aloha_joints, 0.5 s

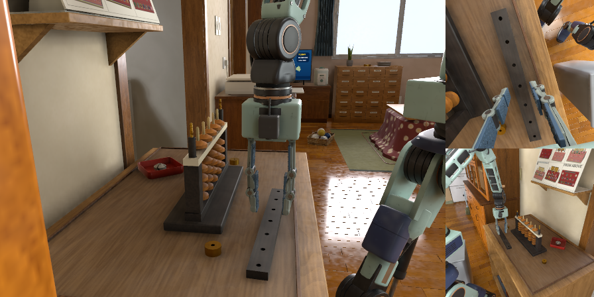R joints 34 44 20 115 -33 27 -32, 446 -127 65, 0 0 -100, -68 73 0, 44. Torso joints 371. Base. Camera 846 346 339, -51 -81 -27, -84 54 -2
[0.592, 0.762, 0.357, 2.005, -0.570, 0.474, -0.564, 0.32, 0.371, 0.000, 0.000, 0.000]

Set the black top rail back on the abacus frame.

[0.566, 0.803, 0.324, 1.998, -0.590, 0.432, -0.545, 0.32, 0.371, 0.000, 0.000, 0.000]
